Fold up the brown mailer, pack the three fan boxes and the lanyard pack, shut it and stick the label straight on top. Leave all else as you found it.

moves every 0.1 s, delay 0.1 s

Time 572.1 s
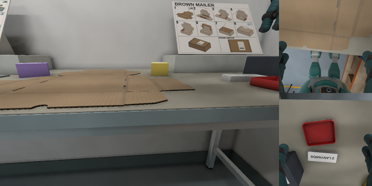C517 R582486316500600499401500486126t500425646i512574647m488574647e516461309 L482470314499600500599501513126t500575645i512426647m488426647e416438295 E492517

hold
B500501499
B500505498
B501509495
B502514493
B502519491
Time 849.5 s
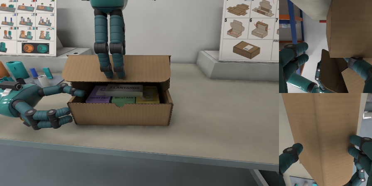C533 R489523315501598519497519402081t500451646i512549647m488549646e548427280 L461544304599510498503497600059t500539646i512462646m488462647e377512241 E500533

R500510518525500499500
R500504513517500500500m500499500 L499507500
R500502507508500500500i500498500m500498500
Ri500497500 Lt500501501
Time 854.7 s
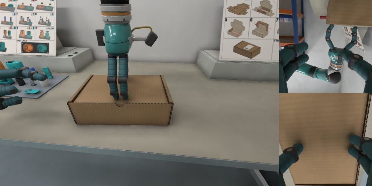C534 R489541322500600506497506400077t500453646i512547647m488547647e544445286 L440532304599512500499503600057t500537645i512463647m488463647e369500235 E500533

R507455493500508501500t500505500i500495500m500495500e511466490 L490492502476473514500t500491499i500507499m500507499
R515459492499518501500t500504500i500495500m500495500 L491493502476473514500t500497500i500503500m500504500
R523476494499528501500t500503500i500497500m500497500 L492493504476473514500t500492499i500507499m500507499
R526492495498532501500 L493494504478476513500t500499500i500501500m500502500
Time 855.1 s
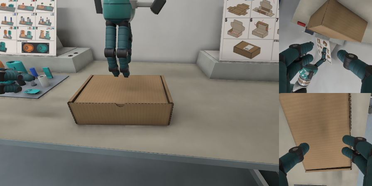C533 R492525320500600507483507402056t500463646i512537647m488536647e549432282 L437529306588538528459531586039t500528645i512472646m488472647e360479226 E500533

R522496496499529501500t500509498i500494499m500494499e512486494 L494494504482480511500t500493498i500505499m500506498
R519497497499524501500t500501500i500498500m500499500e508487494 L495495503485483509500t500501501i500501501m500500501
R517497497499522501500 L496495502486484508500i500500501m500499501
R517497497499522501500 L496496502486485508500m500498501
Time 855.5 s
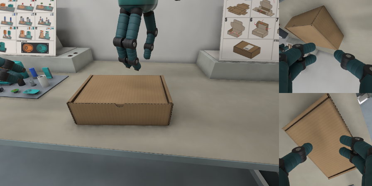C534 R502522318501600506444505417045t500469645i512532646m488531646e555426279 L433528307569561539430541559030t500523644i512476646m488477646e360460226 E500533

R517497497499521501500i500501500 L496496503486485508500
R517498498499521500500e508492495 L496497503486485508500
R518497497499523500500e510492495 L496496504484483508500
R523495496499529501500e520494495 L495495505480478511500
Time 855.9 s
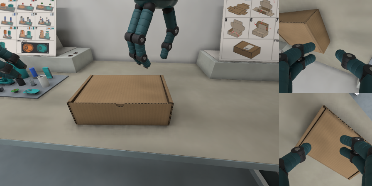C534 R509521317502600504421504439050t500466646i512533647m488533647e559422277 L431526308551577539415540533034t500526646i512475647m488475647e362454229 E500533

R529496495499535502500e526494494 L494494506477474514500
R532494495499539502500e528494492 L493493507476472515500
R532495494498540501500e530498493 L493495506475472515500
R531494495498539501500e530498492 L493494507475472515500
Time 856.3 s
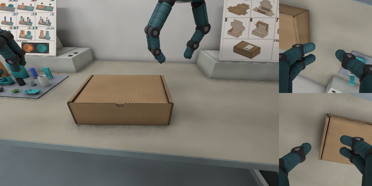C533 R519519315501600502403502477050t500466646i512533647m488533647e569419274 L428524310527592528404529496034t500526646i512474647m488475647e366455241 E500533

R527497496499534501500e530502493 L494496505477475513500
R515498498499520501500 L497498503486485508500
R504497499
hold
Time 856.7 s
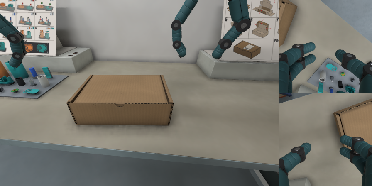C534 R531516313500600500404500529050t500466646i512533647m488533647e581419271 L424522312501600502411501455034t500526646i512474647m488475647e375457257 E500533

hold
L501500500
hold
R501502500
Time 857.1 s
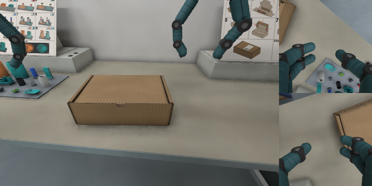C533 R531516312500600500405500531050t500466646i512533647m488533647e581420271 L424522312500600500411500454034t500526646i512474647m488475647e375457258 E500533

L501500500
hold
hold
hold
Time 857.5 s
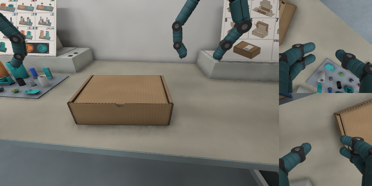C534 R532517312500600500405500531050t500466646i512533647m488533647e581420271 L425522312500600500411500454034t500526646i512474647m488475647e375457258 E500533

B501502500
B502506500
L499501500 B504511499
B506516498
B507520498
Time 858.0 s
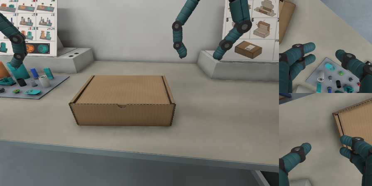C533 R532517313500600500405500530050t500466646i512533647m488533647e580420271 L425522312499600500411500454034t500526646i512474647m488475647e375457258 E500533

B509525498
B510528498
B512531497
B513534497
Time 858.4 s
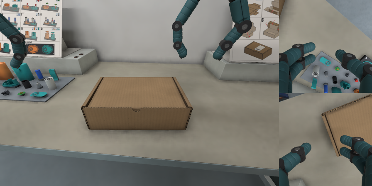C533 R532517313500600500405500530050t500466646i512533647m488533647e581420271 L425522312500600500411500454034t500526646i512474647m488475647e375457258 E500533

B513536497
B513537497
B513537496
B514537496
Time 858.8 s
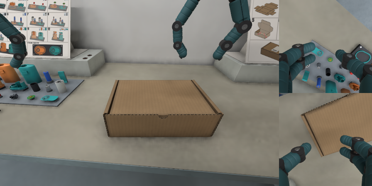C534 R532517312500600500405500530050t500466646i512533647m488533647e581420271 L425522312500600500411500454034t500526646i512474647m488475647e375457258 E500533

B513536497
B513534497
B512532497
B510529497
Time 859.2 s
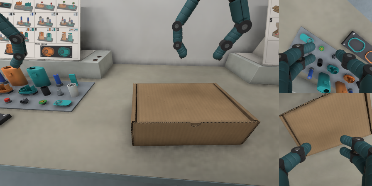C534 R532517312500600500405500531050t500466646i512533647m488533647e579420272 L425522312500600500411500454034t500526646i512474647m488475647e374457258 E500533

B509526498
B508522498
B506517499
R501501500 B504512499
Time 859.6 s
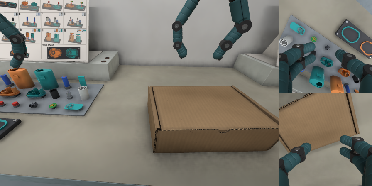C533 R532517313500600500405500531050t500466646i512533647m488533647e580420272 L425522312500600500411500454034t500526646i512474647m488475647e374457258 E500533

B503507499
hold
hold
hold
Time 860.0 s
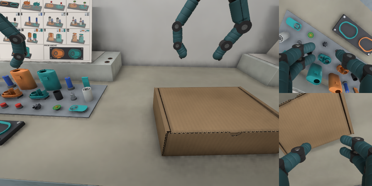C534 R532517312500600500405500531050t500466646i512533647m488533647e581420271 L425522312500600500411500454034t500526646i512474647m488475647e375457258 E500533

hold
hold
hold
Re507507502
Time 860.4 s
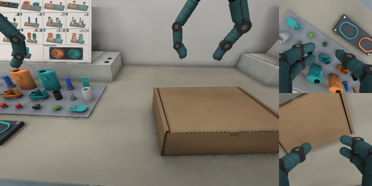C533 R532517312500600500405500530050t500466646i512533647m488533647e581420271 L425522312500600500411500454034t500526646i512474647m488475647e375457258 E500533

Re515516505
Re519522506
R500501500e519526507
Re517526506
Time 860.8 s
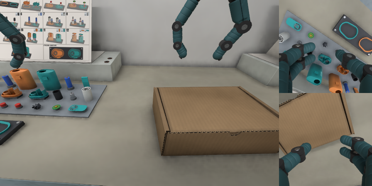C534 R532517312500600500405500531050t500466646i512533647m488533647e586425273 L425522312500600500411500454034t500526646i512474647m488475647e375457258 E500533

R500501499e516528506
Re514528505
Re512529505
Re510530505
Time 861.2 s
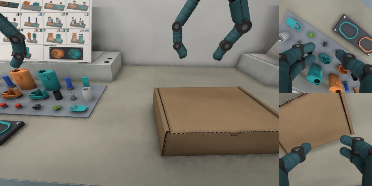C534 R531517312500600500405500531050t500466646i512533647m488533647e593437275 L425522312500600500411500454034t500526646i512474647m488475647e375457257 E500533

Re509531505
Re507531505
Re505532505
Re503532504
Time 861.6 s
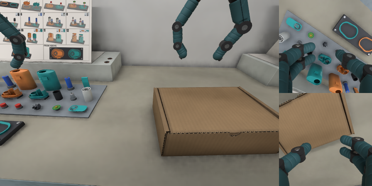C534 R532517313500600500405500531050t500466646i512533647m488533647e597450277 L425523312500600500411500454034t500526646i512474647m488475647e375457258 E500533

Re501532503
Re499533503
Re496534502
Re494534502
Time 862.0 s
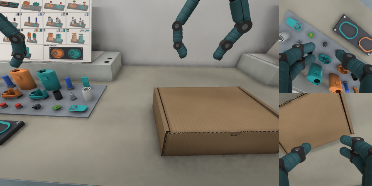C533 R532517313500600500405500531050t500466646i512533647m488533647e598464279 L425522312500600500411500454034t500526646i512474647m488475647e375457258 E500533

R499500500500499500500e492533501
Re490535502
R506500501501503501500t500506500i500494500m500495500e498527497
R526502504505514503500i500490500e524509485
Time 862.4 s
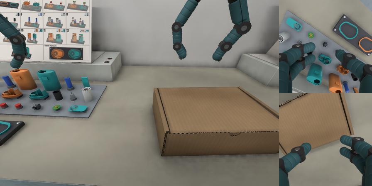C534 R531517313499600500405499530050t500466646i512533647m488533647e595479279 L425522312500600500411500454034t500526646i512474647m488475647e375457258 E500533

R545500508509524506500t500506500i500495500m500495500e545497472
R554502509510528507500t500506500i500495500m500495500
R553502509510528508500i500497500m500495500
R551502510510528507500t500502499i500498500m500499500
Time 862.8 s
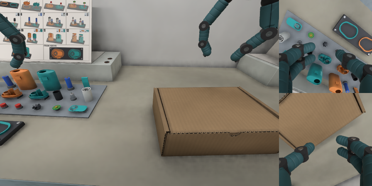C533 R547518315494599512418488556037t500473646i512526647m488527647e610482269 L425522312500600500411500454034t500526646i512474647m488475647e375457258 E500533

R551501510510528507500t500509497i500493498m500494498
R551501509510527507500t500501500i500499500m500498500
R552501509510528507500
R552502510511528507500
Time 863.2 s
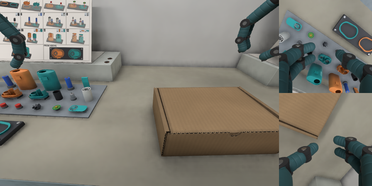C534 R570518320492595530449471581025t500480644i512521646m488523646e625481251 L425523312500600500411500454034t500526646i512474647m488475647e375457257 E500533

R553502510512527507500
R555503509513526506500t500499500
R558503508515525504500
R559504507519522501500
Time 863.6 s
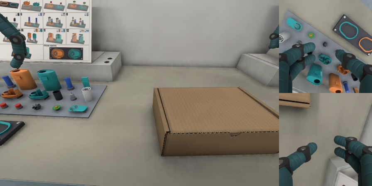C534 R593519324498588548488452587029t500477646i512523647m488523647e634478234 L425523312500600500411500454034t500526646i512474647m488475647e375457257 E500533

R560504506521519499500
R560504505522517497500
R560505504523515495500
R559506503523514494500
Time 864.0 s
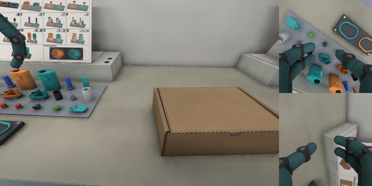C533 R616520327514573567510432572030t500476646i512523647m488523647e639474218 L425523312500600500411500454034t500526646i512474647m488475647e375457258 E500533

R559506501521513494500
R558505496517511494500
R557506490513509493500e496529477
R554506483508506493500e498514476
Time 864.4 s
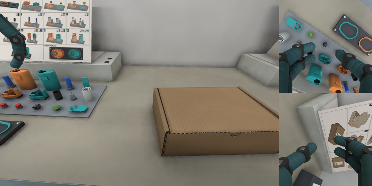C534 R645521327535545582515411543030t500476646i512523647m488523647e639485207 L425523312500600500411500454034t500526646i512474647m488475647e375457257 E500533

R551506478504503493500
R549504476501501493500
R549504474500500493500
R548505474499499493500
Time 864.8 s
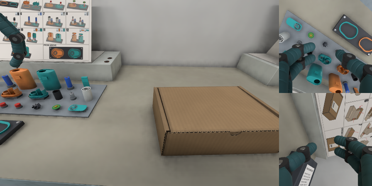C534 R667523318543535583508407535030t500476646i512523647m488523647e638487197 L425522312500600500411500454034t500526646i512474647m488475647e375457258 E500533

R548506474499500494500
R547505475500500494500
R544505475501500495500
R539507477502500496500
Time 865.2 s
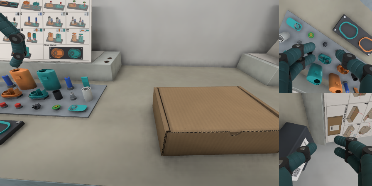C534 R688525307545532583499407536030t500476646i512523647m488523647e638486190 L425522312500600500411500454034t500526646i512474647m488475647e375457258 E500533

R534508480504500498500
R529509483505500500500
R527510484505500501500
R527510484505501501500
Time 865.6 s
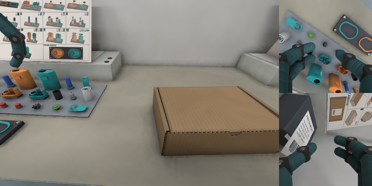C534 R703528298546526585495405532030t500476646i512523647m488523647e636492189 L425522312500600500411500454034t500526646i512474647m488475647e375457258 E500533

R524509486505501500500
R513506492503500500500
hold
hold
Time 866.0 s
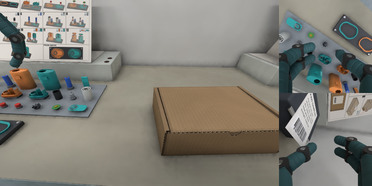C534 R712531292546521586496403526030t500476646i512523647m488523647e635497191 L425522312500600500411500454034t500526646i512474647m488475647e375457258 E500533

hold
hold
hold
R501499499
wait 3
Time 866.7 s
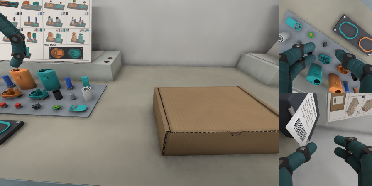C534 R712531292546521586496404526030t500476646i512523647m488523647e635497191 L425522312500600500411500454034t500526646i512474647m488475647e375457258 E500533

R500508495
R499517490500499500500
R500524490
R502525493
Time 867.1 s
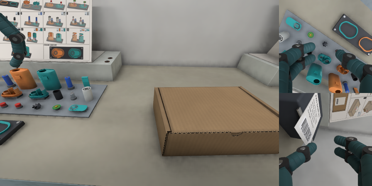C534 R712535290545521587495404526030t500476646i512523647m488523647e635499190 L425522312500600500411500454034t500526646i512474647m488475647e376457257 E500533

R501524498
R503501499
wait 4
R500501501
R497501503
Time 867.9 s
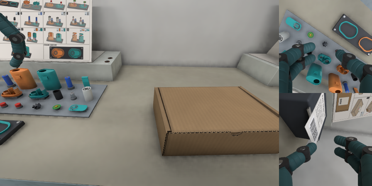C534 R712537290545521587496403526030t500476646i512523647m488523647e634501191 L425522312500600500411500454034t500526646i512474647m488475647e376457257 E500533

R495501505
R494500505
hold
R499499501
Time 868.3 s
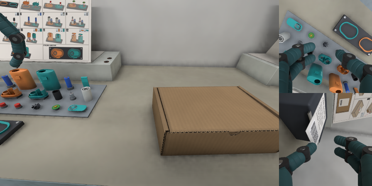C533 R710538291545521587496404526030t500476646i512523647m488523647e633502191 L425522312500600500411500454034t500526646i512474647m488475647e375457258 E500533

hold
hold
hold
Re498504500
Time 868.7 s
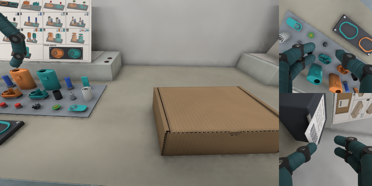C534 R710537292545521587496404526030t500476645i512523647m488523647e633502191 L425522312500600500411500454034t500526646i512474647m488475647e375457258 E500533

hold
Re496509500
hold
Re495510500
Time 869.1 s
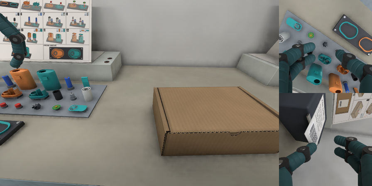C533 R710537292545521587496404526029t500476645i512523647m488523647e632504191 L425522312500600500411500454034t500526646i512474647m488475647e375457258 E500533

Re495511501
Re495511502
Re495510502
Re494512503 L500500500
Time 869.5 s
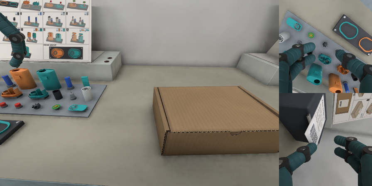C534 R710537292545521587496403526029t500476645i512523647m488523647e630508191 L425522312500600500411500454034t500526646i512474647m488475647e375457258 E500533

R499501500e493513503
Re493513504
Re492514506
Re491516508
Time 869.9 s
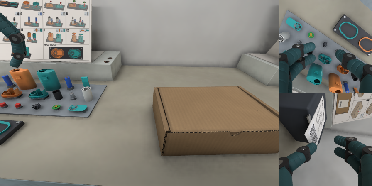C534 R709537292545521587496403526029t500476645i512523647m488523647e628513192 L425522312500600500411500454034t500526646i512474647m488475647e375457258 E500533

Re490517510
R500500501e488518513
Re487518516
Re486517519
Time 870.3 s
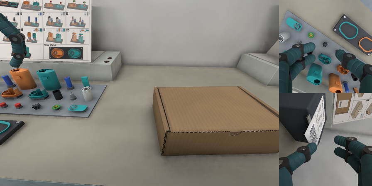C534 R710537292545521587496403526029t500476645i512523647m488523647e623520197 L425522312500600500411500454034t500526646i512474647m488475647e375457258 E500533

Re486516521
Re489512519
hold
hold
